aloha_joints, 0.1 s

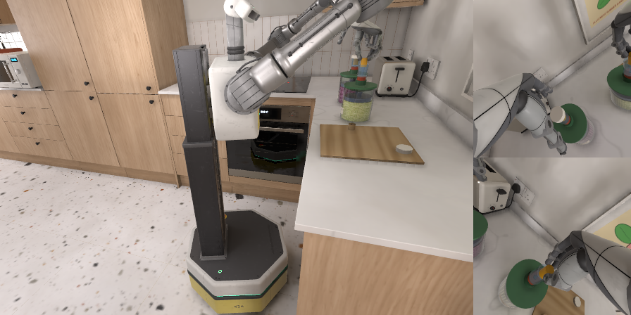R joints 124 32 -80 79 -93 95 -97, 578 83 1163, 1 -5 -100, 98 -21 2, 17, tips 15 32 134, 26 65 136, 7 65 136, -11 44 66. L joints 84 78 -41 106 93 -88 31, 623 320 1204, 0 0 -100, -94 34 0, 104, tips 9 10 133, 25 -112 135, 6 -113 135, -11 -113 131. Torso joints 614. Base. Camera 52 -993 1311, -2 88 -47, 100 -1 -6
[1.462, 1.367, -0.708, 1.855, 1.632, -1.533, 0.541, 1.00, 0.009, 0.010, 0.133, 0.025, -0.112, 0.135, 0.006, -0.113, 0.135, -0.011, -0.113, 0.131, 2.160, 0.551, -1.400, 1.378, -1.618, 1.650, -1.701, 0.16, 0.015, 0.032, 0.134, 0.026, 0.065, 0.136, 0.007, 0.065, 0.136, -0.011, 0.044, 0.066, 0.614, 0.000, 0.000, 0.000]

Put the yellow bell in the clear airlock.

[1.462, 1.368, -0.707, 1.855, 1.632, -1.533, 0.541, 1.00, 0.009, 0.010, 0.133, 0.025, -0.112, 0.135, 0.006, -0.113, 0.135, -0.011, -0.113, 0.131, 2.150, 0.549, -1.405, 1.393, -1.626, 1.641, -1.684, 0.02, 0.015, 0.036, 0.133, 0.025, 0.062, 0.135, 0.007, 0.063, 0.134, -0.011, 0.044, 0.066, 0.614, 0.000, 0.000, 0.000]
